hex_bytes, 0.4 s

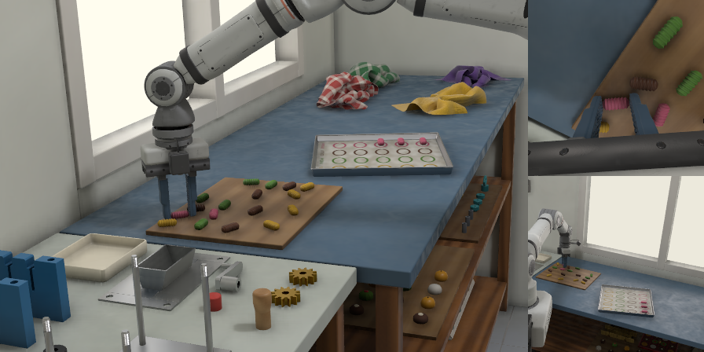R -170 466 1372, 0 100 0, 96 0 29, 34. Base. Camera 490, -1 29 96, 100 5 0

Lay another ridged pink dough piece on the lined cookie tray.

8047FF8088037F1800B88800800800
